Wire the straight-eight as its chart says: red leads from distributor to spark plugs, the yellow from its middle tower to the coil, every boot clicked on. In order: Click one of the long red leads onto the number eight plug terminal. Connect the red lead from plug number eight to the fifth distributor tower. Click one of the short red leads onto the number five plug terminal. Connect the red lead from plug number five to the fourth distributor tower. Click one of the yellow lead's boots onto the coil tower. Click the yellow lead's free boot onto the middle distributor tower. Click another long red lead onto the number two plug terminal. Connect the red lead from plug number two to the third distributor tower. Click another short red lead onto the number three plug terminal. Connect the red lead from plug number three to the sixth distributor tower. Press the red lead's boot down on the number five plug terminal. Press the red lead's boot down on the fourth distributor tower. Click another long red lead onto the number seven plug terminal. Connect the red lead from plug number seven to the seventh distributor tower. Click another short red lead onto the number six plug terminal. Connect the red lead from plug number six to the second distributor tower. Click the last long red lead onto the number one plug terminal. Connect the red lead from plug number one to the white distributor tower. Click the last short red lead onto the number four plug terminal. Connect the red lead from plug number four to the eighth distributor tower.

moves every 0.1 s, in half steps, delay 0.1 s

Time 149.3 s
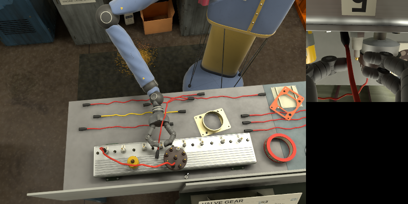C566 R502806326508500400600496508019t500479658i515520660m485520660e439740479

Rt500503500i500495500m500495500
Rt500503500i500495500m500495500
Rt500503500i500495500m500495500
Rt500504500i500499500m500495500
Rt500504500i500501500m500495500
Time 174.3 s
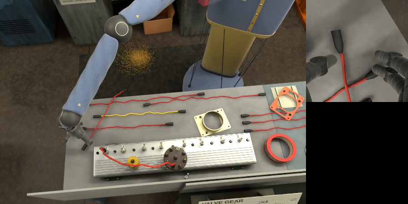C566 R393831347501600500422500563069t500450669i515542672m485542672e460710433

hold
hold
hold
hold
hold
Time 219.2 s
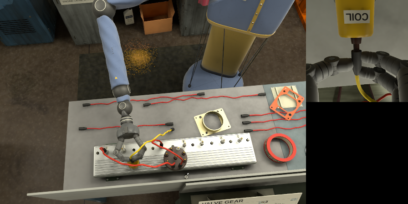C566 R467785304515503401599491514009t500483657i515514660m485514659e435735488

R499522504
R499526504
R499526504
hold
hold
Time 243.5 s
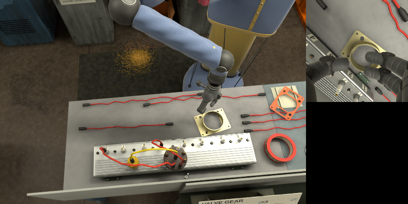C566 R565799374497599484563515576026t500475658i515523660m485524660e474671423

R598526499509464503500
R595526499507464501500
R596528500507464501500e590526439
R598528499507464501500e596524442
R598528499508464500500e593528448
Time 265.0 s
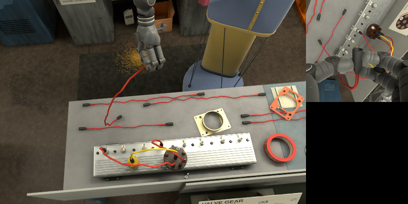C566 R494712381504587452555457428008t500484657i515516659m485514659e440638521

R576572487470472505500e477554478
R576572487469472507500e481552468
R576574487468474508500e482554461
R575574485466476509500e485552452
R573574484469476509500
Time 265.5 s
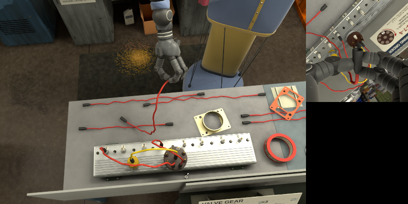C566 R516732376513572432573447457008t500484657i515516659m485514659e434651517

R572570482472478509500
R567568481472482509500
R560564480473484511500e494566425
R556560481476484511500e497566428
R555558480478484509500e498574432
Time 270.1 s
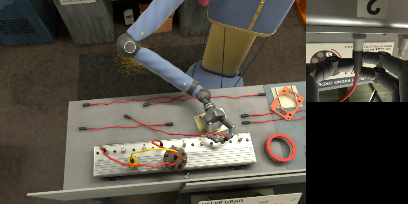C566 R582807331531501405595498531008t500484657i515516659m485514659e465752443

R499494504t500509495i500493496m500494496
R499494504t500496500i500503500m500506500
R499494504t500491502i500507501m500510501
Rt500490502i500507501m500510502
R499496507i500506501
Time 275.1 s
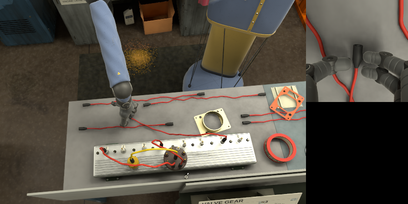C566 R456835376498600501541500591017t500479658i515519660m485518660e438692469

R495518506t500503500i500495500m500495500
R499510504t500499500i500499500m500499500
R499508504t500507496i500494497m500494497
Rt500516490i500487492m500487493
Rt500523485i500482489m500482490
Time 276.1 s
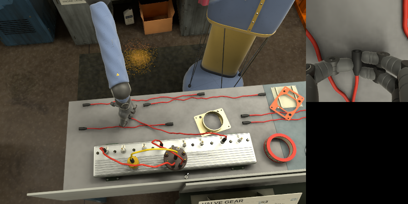C566 R455838377498600501541500591009t500483657i515515659m485514659e437694469

R500478503
R500468503e509484481
R500462503
R499466501
R499478504
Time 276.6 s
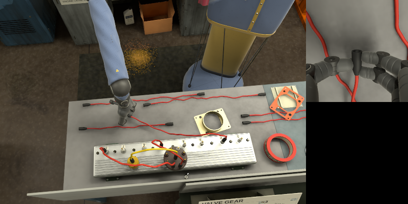C566 R455830376497600500541501591009t500483657i515515659m485514659e437690471

hold
hold
hold
hold
hold
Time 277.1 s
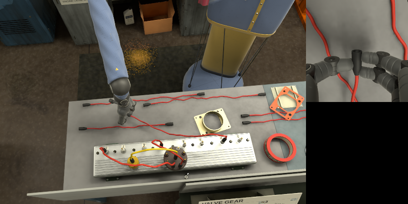C566 R455828376497600501541501591009t500483657i515515659m485514659e437688471

hold
R504492501494504497500
R511486500487510496500
R521476501476516494500
R530466501464522488500
R537460499457526484500
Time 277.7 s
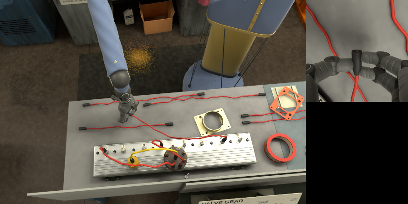C566 R459824375500599487550511586009t500483657i515515659m485514659e433689480

R538458498456526480500
R541458495456526477500
R541458495455526474500e486532591
R544460492454524473500
R546460489455522472500
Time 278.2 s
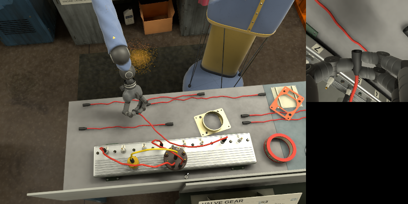C566 R470812372510585448573530562009t500483657i515515659m485514659e426696511

R552466486455520469500
R556470481455520466500
R557470480457518464500
R559472479457514464500e503544494
R562474478456512462500e503548473
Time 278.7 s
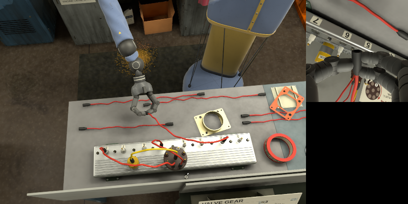C566 R485801366517555418590524535009t500483657i515515659m485514659e426707528

R563474477458512463500e504554455
R569480477461508466500e509566432
R576486472465506470500
R584496469471504475500
R592504466478502479500
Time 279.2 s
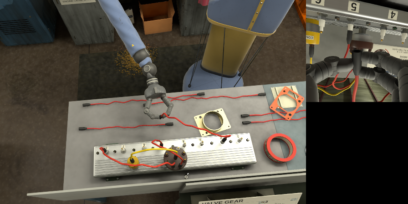C566 R504795358521519404597504522009t500483657i515515659m485514659e427720518

R595506463481502482500e531578392
R588508459483502486500e535572393
R567508459487500490500e536560410
R547508459493500493500e530544427
R530506457e528530436
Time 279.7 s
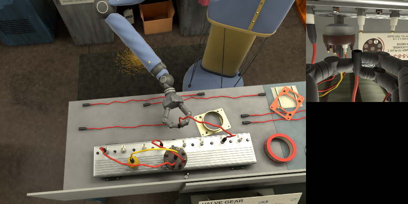C566 R526796346522503402598495522009t500483657i515515659m485514659e434738494

R521508451499500499500e528524436
R517510447499500499500e525518438
R513510446e525516441
R509506456e523514453
R506504470e519508460
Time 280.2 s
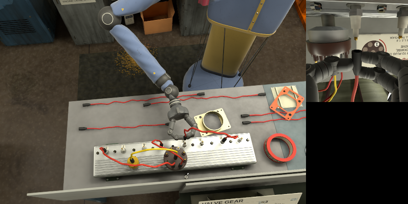C566 R532798331522501402597493522009t500483657i515515659m485514659e440744480

R504504487e512504473
R501500499
hold
hold
hold
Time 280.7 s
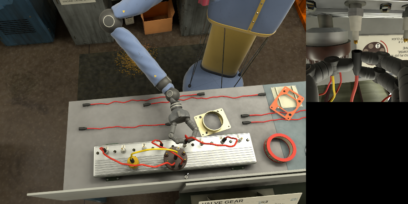C566 R533799328521501402597494521009t500483657i515515659m485514659e442745476

R497508503500500503500
R497518503
R497520503499500501500
R497518503
R499516504
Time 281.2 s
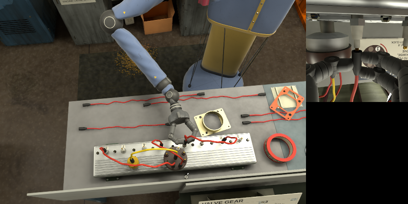C566 R532802328522501402598495521009t500483657i515515659m485514659e443746476

R500516503
R499516501
R497516503
R499514504
hold
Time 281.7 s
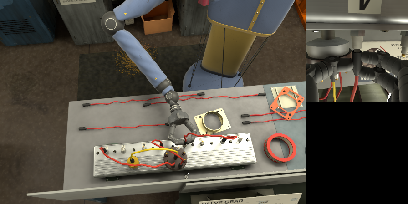C566 R532806328522501402598495521009t500483657i515515659m485514659e444749476

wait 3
Rt500521487i500481490
R499504501t500514492i500488494m500488494
R499502501t500503499i500499499m500500499
Rt500495502i500506501m500507501
Rt500494502i500507501m500508501
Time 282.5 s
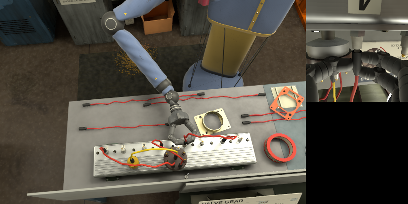C566 R532806328521501402598495521010t500483657i515516659m485514659e444749476

R500500503t500493502i500506501m500508501
R500498503507502501500t500496501m500504501
R500498506516504504500t500499500i500501500m500501500e494472489
R499498507529506508500i500499500m500499500
R500496506538508509500t500501500
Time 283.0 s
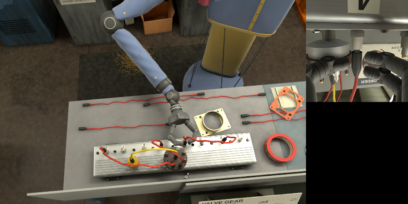C566 R532806328520505402598495520024t500476659i515523660m485523660e443746476

R500496506543510510500
R500498506543512510500e495426462
R497498506540512510500
R499500504537510510500
R499500504537510510500e522424424
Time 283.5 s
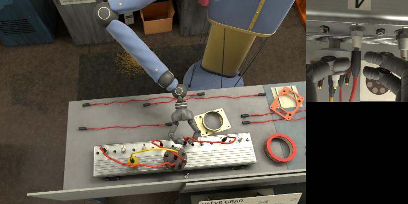C566 R532807329508543410600498508023t500477659i515522660m485522660e439728471

R499498504537512510500e538404398
R497498503536514512500e549396384
R497500503536514512500e564396377
R497498503539516512500
R499498504543518516500e593440373
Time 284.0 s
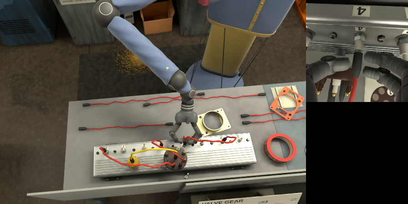C566 R532807330494568427600507498022t500477659i515521660m485522660e447704450

R499500504542518517500
R500500503531516513500
R499500504520512508500
R499500504511506505500
hold
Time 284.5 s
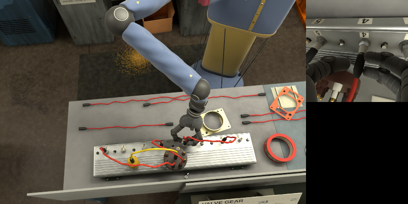C566 R531807330478583449598519489022t500477659i515521660m485522660e464692429

R502502504
hold
hold
R501500501501500496500t500501500i500498500m500498500
R501498501504500493500t500505500i500495500m500495500
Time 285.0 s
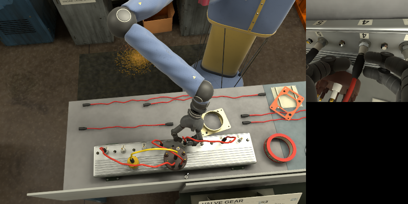C566 R531807331476585452597521488022t500477659i515521660m485522660e466691427

R500498503504502493500i500495500m500495500
R499500501t500504500i500495500m500495500
R499502501501500499500t500504500i500495500m500495500
R500500503i500495500m500498500
Rt500498500i500495500m500501500
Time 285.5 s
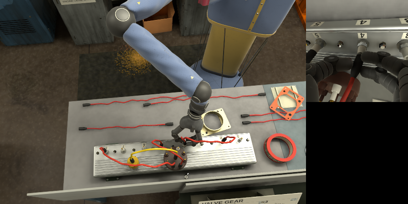C566 R531807330479587455598517488012t500481659i515516660m485517660e465692428

Rt500498499i500495500
Ri500495500
Rt500505497i500497498m500496498
Rt500514492i500492494m500488494
Rt500522487i500486490m500482490
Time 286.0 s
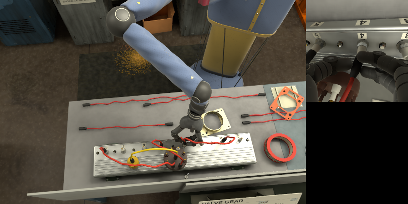C566 R531807330480587455598517488009t500481658i515508660m485517660e465692428

Rt500521487i500486491m500480489
Rt500520488i500490495m500478488
R500498503t500520488m500476487
R500496503t500520487i500493496m500475486
R500492503i500492495m500474485
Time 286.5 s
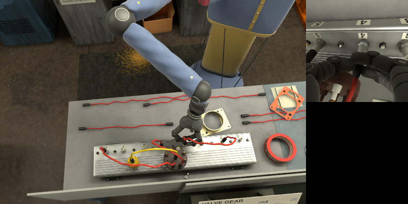C566 R531807330480587455598517488000t500487657i515499654m485518661e465692428

R501486501t500521486m500473484
R500482503
R500478503e511492488
R500470503t500519488i500492496m500474485
R500464503t500516490i500495497m500476487
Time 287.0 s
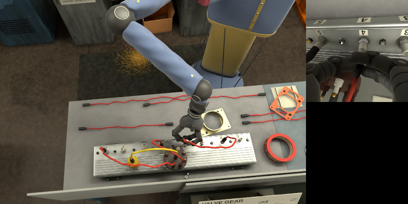C566 R531804330480587455598517488000t500488658i515498655m485518662e465689428

R499470504t500513493i500497499m500479489
R499478504t500509495i500500499m500481490
R500488503t500508496i500501500m500482491
Rt500509495
hold
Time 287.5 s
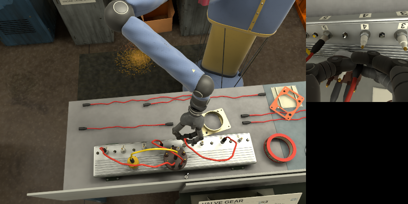C566 R531797330480587455598517488000t500487658i515499656m485517662e464685429

Rt500510494i500498499m500481490
hold
Rt500511494m500481489
Ri500497499m500480489
R500496503500502500500t500512493i500497498
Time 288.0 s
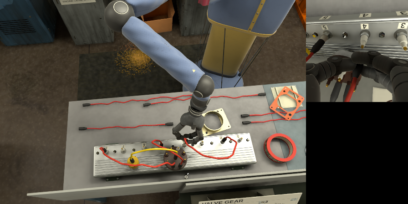C566 R531797330480587455598517488000t500487658i515499656m485517662e464685429

R503488503499508501500m500479488
R511474503499516504500t500513493i500496498e543480461
R521458501499526507500m500478487e583434435
R525446496500534508500t500515491i500495496m500477486e610408425
R518452487500534508500t500517489i500493495m500475484e607420433
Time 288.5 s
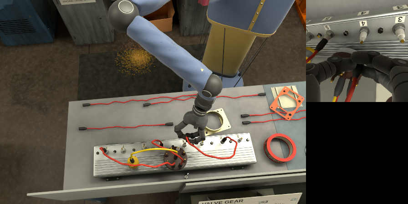C566 R534792330473586457595519477000t500487658i515499656m485517662e473677423

R506464476500532506500t500519488i500492494m500473483e602440442
R493480466500528503500t500520487i500491493m500472482e591460451
R485490458500524503500e582472457
R480496451499520501500t500520487e574488460
R482498447499520501500e561512462
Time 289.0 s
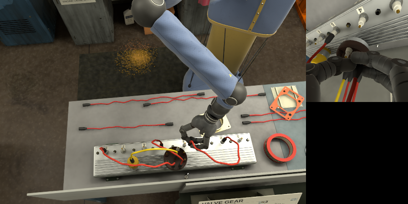C566 R534784322458584467584523451000t500488658i515498656m485517662e496658411

R480500448500520500500e551534460
R480502451500518500500e547540462
R485500464499514501500t500518489i500492495m500473483e544532468
R490500479499510501500t500515492i500495497m500475485
R496498493t500512494i500497498m500478487
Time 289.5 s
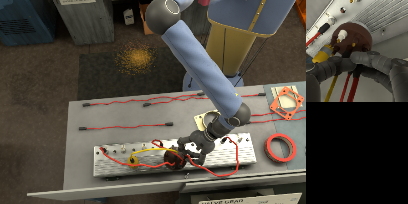C566 R530784309453584474575523438000t500488658i515498656m485517662e506660404

Rt500508496i500500499m500480489
R497500503497500500500m500481489
Rt500509496
Ri500498499m500480488
Rt500510495
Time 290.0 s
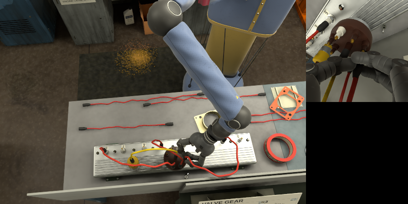C566 R529784307452584475573523436000t500487659i515499656m485517662e507661404

R499500504499500501500m500479488
R499504504496500502500t500511494i500497498m500479487
R500508503492500500500m500478487
R499512504493500502500t500512494
R499512504i500496497m500478486
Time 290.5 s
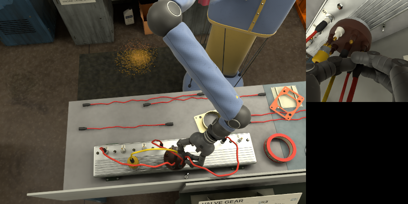C566 R529785306451583473573522435000t500487659i515499656m485517662e507662404

R500510503t500513493m500477486
R500510503499500499500
R500510503t500514493i500495497m500476485
R499510504t500514492i500495496
R500512503t500516490i500493495m500474483
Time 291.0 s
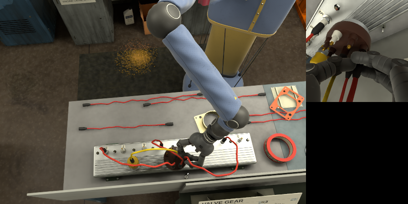C566 R529788307451582471573520435000t500487659i515499656m485517662e506664403

R499514501t500518489i500492494m500473482
R497498503t500520488i500490493m500471481
hold
Rm500471480
R500496503
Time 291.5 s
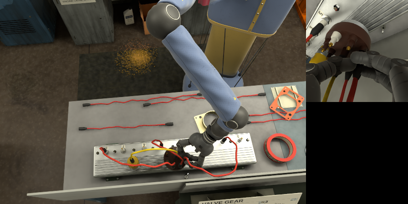C566 R528789307451582471573520435000t500487658i515498656m485517662e506664403

hold
hold
R500504503
R499512501t500521487i500490492m500470479
R499518501
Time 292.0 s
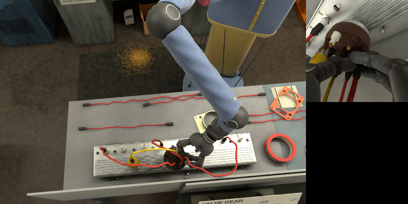C566 R529789307451582471573520435000t500487658i515498656m485517662e506664403

R499522501
R499526501
R499528501500500500500
R499524501t500523484m500474486
hold
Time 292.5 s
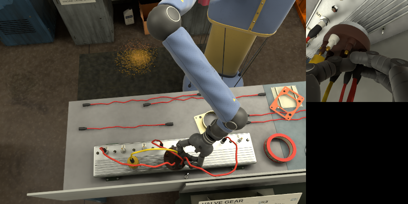C566 R529791306451582471573520434000t500487658i515497656m485517661e507667402

hold
R499510501t500512493i500495497m500486494
R499500501t500500501i500500501m500499500
R499496501t500498500i500502500m500501500
R499496501t500497500i500503500m500502500
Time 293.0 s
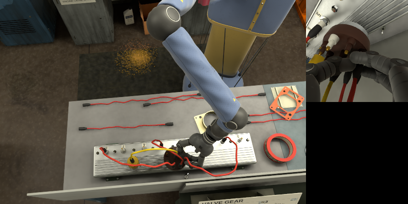C566 R529791306451582471573520435000t500486658i515497656m485518662e506667402

R497494503t500496500i500504500m500503500
R499490504t500492501i500514502m500507499
R506486508t500487500i500522503m500509498
R515482514t500491500i500520503m500504498
R519480521t500497500i500514502m500500499e528496488
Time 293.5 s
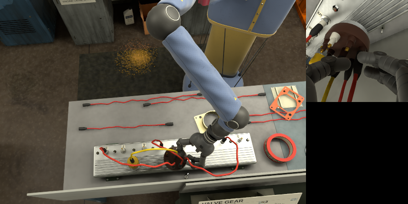C566 R530789307451582471573520435022t500475659i515514658m485525661e506665403

R521478528e539478488
R524478542t500502500i500503501e537466493
R527480556e524474498
R525484567506496500500
R520490574511490497500e480510506
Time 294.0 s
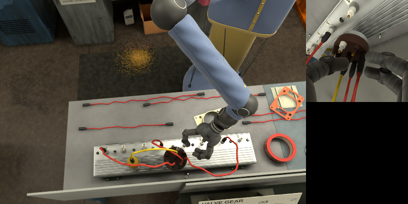C566 R537783317451582471573520435026t500475658i515523660m485524660e510654405

R514500585517484494500e455516515
R508508596522476491500e454512520
R509510602525472491500
R507512600525474488500
R498518586519484485500
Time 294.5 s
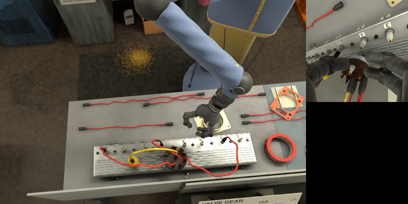C566 R541784342462589476586525456026t500475658i515524660m485524660e497652413

R488524568514498483500
R474532547507518481500e448538523
R463538531499534480500e448546523
R458542521498544479500e444556524
R455542518498548479500e447560524
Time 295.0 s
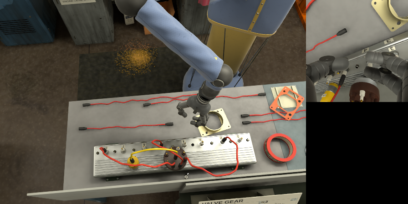C566 R536792356475596485583513446026t500475658i515524660m485524660e480657423

R455540515497548480500
R455540515498548482500
R454542517500550483500
R454542517501550484500e465552522
R455542515501550484500
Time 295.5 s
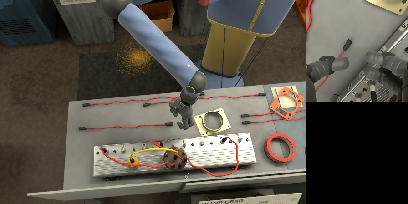C566 R525803360486599492554501416026t500475658i515524660m485524660e463671434

R455542515502550486500
R452544515502548486500
R454548514504542487500
R458556510503528491500e490548505
R460562504500514497500e501540493
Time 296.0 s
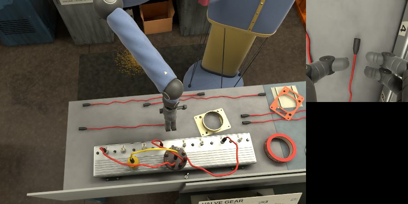C566 R511817364499600500508500400026t500475658i515524660m485524660e453684444

R472550501500504500500e505534489
R482532502
R490514502
hold
hold
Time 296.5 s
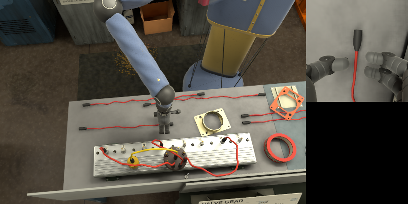C566 R506827363499600500505500400026t500475658i515524660m485524660e451690445

hold
R518522504t500505500i500495500m500495500
R537544505500500497500
R537546505i500495500m500495500
R527534503t500503500i500495500m500495500
